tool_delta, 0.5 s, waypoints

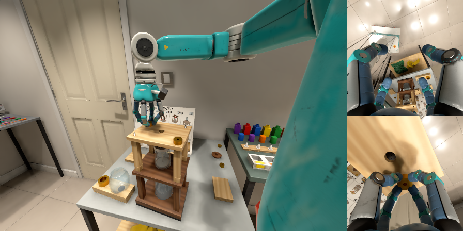R -83 153 358, -1 100 0, -99 -1 10, 18, tips 0 -16 122, 15 0 122, 0 16 123, -16 0 122. L -383 -42 -189, 0 100 0, -98 0 -18, 77, tips 0 45 123, 45 0 123, 0 -46 123, -46 0 123. Base. Head -50 20. Camera 485, 0 34 94, 100 0 0

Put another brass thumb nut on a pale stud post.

R536531459500500495485t500531476i460500462m500458460r540500464 L500500500500500500501t500500500i500500500m500499500r500500500 B500500500
